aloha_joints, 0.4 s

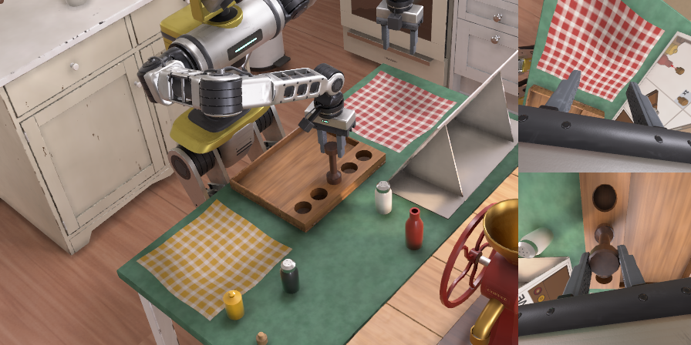R joints 111 11 -113 104 -73 68 160, 372 4 137, 0 0 -100, -97 -24 0, 36. L joints 142 92 -126 127 -81 104 -39, 300 371 208, 0 0 -100, 96 26 0, 64. Torso joints 433. Base. Camera 1312 -1004 1320, -58 47 -67, 71 70 -12
[2.481, 1.605, -2.198, 2.209, -1.420, 1.811, -0.672, 0.58, 1.942, 0.200, -1.970, 1.809, -1.269, 1.189, 2.801, 0.32, 0.433, 0.000, 0.000, 0.000]

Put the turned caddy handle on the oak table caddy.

[2.481, 1.605, -2.198, 2.209, -1.420, 1.811, -0.672, 0.58, 1.940, 0.199, -1.971, 1.807, -1.272, 1.188, 2.793, 0.49, 0.433, 0.000, 0.000, 0.000]
